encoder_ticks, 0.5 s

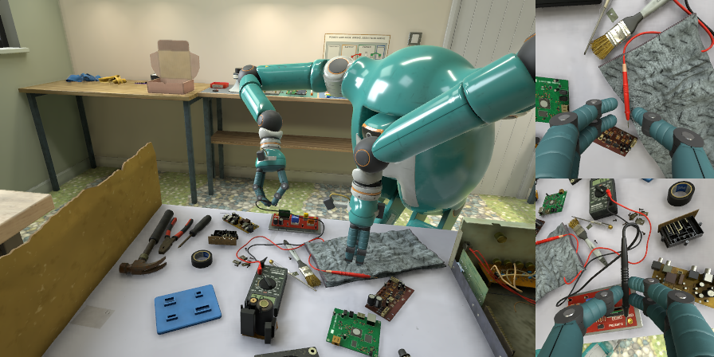R joints 74 80 -70 133 -124 43 -42, 430 -139 84, 32 47 -82, 59 -78 -22, 4, tips 0 -10 145, 12 11 146, -12 11 147. L joints 128 58 -122 122 -94 50 -58, 415 152 72, 3 1 -100, -82 -58 -3, 17, tips 0 18 146, 12 -17 147, -12 -17 147. Torso joints 400. Base. Camera 939 509 525, -55 -72 -41, -80 60 2
2886,2964,1254,3564,643,2532,1568,4,0,-10,145,12,11,146,-12,11,147,3499,2711,665,3440,981,2620,1387,17,0,18,146,12,-17,147,-12,-17,147,400,0,0,2048

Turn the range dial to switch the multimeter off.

2885,2963,1254,3563,642,2532,1568,0,0,5,137,12,-1,141,-12,-1,142,3514,2636,709,3244,1039,2606,961,20,0,19,146,12,-18,147,-12,-18,147,400,0,0,2048
